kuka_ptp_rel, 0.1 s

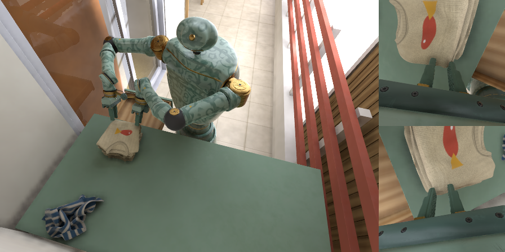R joints 74 68 -71 126 94 -77 -41, 468 -232 931, 34 30 -89, 78 44 45, 24. L joints 100 -13 -99 95 107 -118 87, 401 -113 928, 43 12 -90, -79 -43 -44, 25. Torso joints 286. Base. Camera 726 479 1811, -46 -35 -82, -66 75 5

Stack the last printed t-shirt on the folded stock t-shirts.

R: PTP_REL {A1 0.94, A2 0.08, A3 0.34, A4 0.14, A5 1.39, A6 -0.99, A7 0.34}
L: PTP_REL {A1 0.51, A2 0.05, A3 0.89, A4 0.06, A5 1.11, A6 -0.99, A7 0.26}
